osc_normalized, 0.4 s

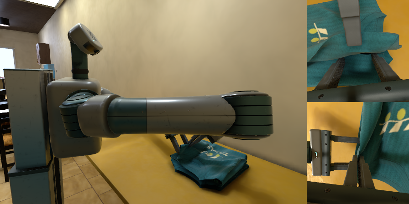R 564 -77 936, -24 60 -77, 29 -71 -64, 4. L 558 -58 860, 27 -55 -79, -90 -44 0, 70. Base. Camera 109 -759 1293, 33 93 -18, 94 -33 3

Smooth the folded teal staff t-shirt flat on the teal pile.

[0.000, 0.000, 0.000, 0.000, 0.000, 0.000, 0.91, 0.020, -0.036, 0.001, 0.003, 0.006, 0.031, -0.09, 0.000, 0.000, 0.000]
